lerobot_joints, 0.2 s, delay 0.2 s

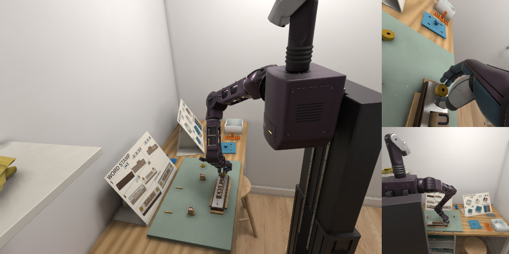R joints 56 47 -127 97 -121 74 18, 243 -316 67, 0 0 -100, -59 -81 0, 29, tips 13 19 104, 20 60 105, 5 61 105, -8 34 56, -17 33 50. Torso joints 888. Base. Camera 324 617 835, 6 -89 -45, -99 -1 -11
{"j1.pos": 56.4, "j2.pos": 47.3, "j3.pos": -126.6, "j4.pos": 97.1, "j5.pos": -121.2, "j6.pos": 74.3, "j7.pos": 18.1, "grip.pos": 36, "thumb_x.pos": 12.6, "thumb_y.pos": 18.7, "thumb_z.pos": 104.4, "index_x.pos": 20.0, "index_y.pos": 60.2, "index_z.pos": 105.2, "middle_x.pos": 5.0, "middle_y.pos": 60.7, "middle_z.pos": 105.2, "ring_x.pos": -8.0, "ring_y.pos": 34.0, "ring_z.pos": 55.6, "little_x.pos": -17.4, "little_y.pos": 33.2, "little_z.pos": 49.7, "t1.pos": 887.9, "forward.pos": 0.0, "left.pos": 0.0, "turn_left.pos": 0.0}

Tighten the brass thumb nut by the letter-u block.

{"j1.pos": 56.3, "j2.pos": 47.5, "j3.pos": -126.7, "j4.pos": 97.4, "j5.pos": -121.5, "j6.pos": 74.3, "j7.pos": 18.4, "grip.pos": 36, "thumb_x.pos": 12.7, "thumb_y.pos": 18.6, "thumb_z.pos": 104.4, "index_x.pos": 20.0, "index_y.pos": 59.9, "index_z.pos": 105.2, "middle_x.pos": 5.0, "middle_y.pos": 61.1, "middle_z.pos": 105.2, "ring_x.pos": -8.0, "ring_y.pos": 33.8, "ring_z.pos": 55.2, "little_x.pos": -17.3, "little_y.pos": 33.2, "little_z.pos": 49.8, "t1.pos": 887.9, "forward.pos": -0.1, "left.pos": 0.0, "turn_left.pos": 0.0}
